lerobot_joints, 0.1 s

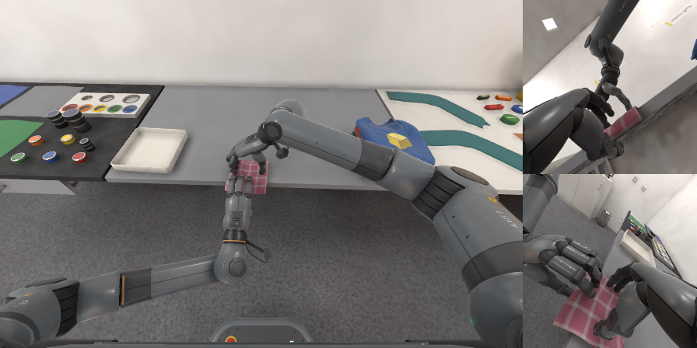R joints 58 37 -58 96 81 -61 -22, 560 41 799, 0 -1 -100, 12 99 -1, 68, tips 16 5 124, 27 89 125, 6 89 125, -16 89 121. L joints 20 39 -75 97 -84 -76 121, 501 46 776, 93 -4 -36, -36 2 -93, 49, tips 17 -15 124, 27 -80 125, 6 -81 125, -16 -82 121. Torso joints 544. Base. Head 0 50. Camera 127 0 1295, 64 0 -77, 0 -100 0
{"right_j1.pos": 57.8, "right_j2.pos": 36.8, "right_j3.pos": -57.7, "right_j4.pos": 95.7, "right_j5.pos": 80.9, "right_j6.pos": -60.6, "right_j7.pos": -22.2, "right_grip.pos": 70, "right_thumb_x.pos": 16.3, "right_thumb_y.pos": 4.9, "right_thumb_z.pos": 123.6, "right_index_x.pos": 27.4, "right_index_y.pos": 88.7, "right_index_z.pos": 124.7, "right_middle_x.pos": 5.6, "right_middle_y.pos": 89.2, "right_middle_z.pos": 124.5, "right_ring_x.pos": -16.3, "right_ring_y.pos": 88.7, "right_ring_z.pos": 121.0, "left_j1.pos": 19.9, "left_j2.pos": 39.1, "left_j3.pos": -75.2, "left_j4.pos": 96.7, "left_j5.pos": -83.6, "left_j6.pos": -76.5, "left_j7.pos": 120.8, "left_grip.pos": 51, "left_thumb_x.pos": 16.9, "left_thumb_y.pos": -14.9, "left_thumb_z.pos": 123.7, "left_index_x.pos": 26.5, "left_index_y.pos": -79.6, "left_index_z.pos": 124.7, "left_middle_x.pos": 5.6, "left_middle_y.pos": -80.6, "left_middle_z.pos": 124.6, "left_ring_x.pos": -15.7, "left_ring_y.pos": -81.9, "left_ring_z.pos": 121.0, "t1.pos": 544.3, "forward.pos": 0.0, "left.pos": 0.0, "turn_left.pos": 0.0, "pan.pos": 0.0, "tilt.pos": 50.0}

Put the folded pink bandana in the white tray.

{"right_j1.pos": 57.9, "right_j2.pos": 36.6, "right_j3.pos": -57.9, "right_j4.pos": 95.3, "right_j5.pos": 80.9, "right_j6.pos": -60.9, "right_j7.pos": -22.2, "right_grip.pos": 70, "right_thumb_x.pos": 16.4, "right_thumb_y.pos": 5.3, "right_thumb_z.pos": 123.6, "right_index_x.pos": 27.3, "right_index_y.pos": 88.4, "right_index_z.pos": 124.7, "right_middle_x.pos": 5.6, "right_middle_y.pos": 89.6, "right_middle_z.pos": 125.4, "right_ring_x.pos": -16.2, "right_ring_y.pos": 88.1, "right_ring_z.pos": 121.0, "left_j1.pos": 20.9, "left_j2.pos": 38.4, "left_j3.pos": -74.7, "left_j4.pos": 94.8, "left_j5.pos": -84.0, "left_j6.pos": -76.1, "left_j7.pos": 121.8, "left_grip.pos": 52, "left_thumb_x.pos": 16.9, "left_thumb_y.pos": -14.4, "left_thumb_z.pos": 123.7, "left_index_x.pos": 26.5, "left_index_y.pos": -78.6, "left_index_z.pos": 124.7, "left_middle_x.pos": 5.6, "left_middle_y.pos": -80.1, "left_middle_z.pos": 124.6, "left_ring_x.pos": -15.8, "left_ring_y.pos": -80.3, "left_ring_z.pos": 121.0, "t1.pos": 544.1, "forward.pos": 0.0, "left.pos": 0.0, "turn_left.pos": 0.0, "pan.pos": 0.0, "tilt.pos": 49.9}
